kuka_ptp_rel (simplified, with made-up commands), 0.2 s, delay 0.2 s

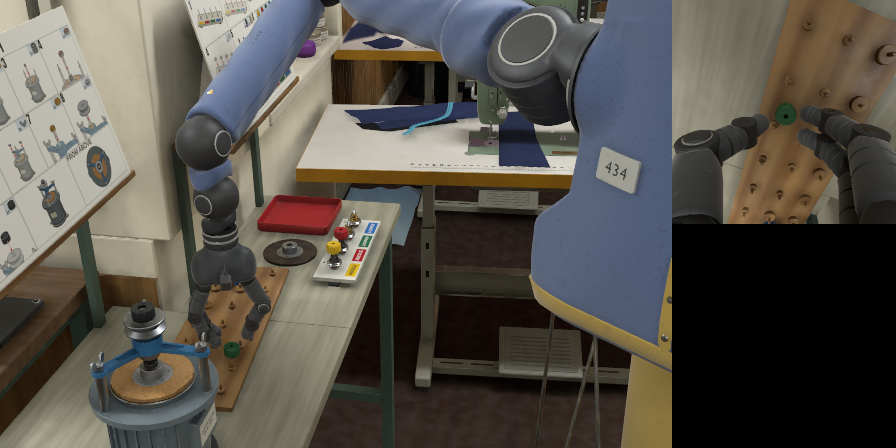R joints 46 101 -75 122 -62 -8 144, 375 -664 62, 0 0 -100, 84 -54 0, 34, tips 0 -29 177, 15 27 178, -15 28 178. Torso joints 744. Base. Camera 1063 538 936, -55 -71 -44, -78 63 -4

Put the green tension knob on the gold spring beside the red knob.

PTP_REL {A1 -0.48, A2 -0.55, A3 -0.51, A4 -0.44, A5 0.82, A6 -0.56, A7 -0.16}
GRIP(33.8)
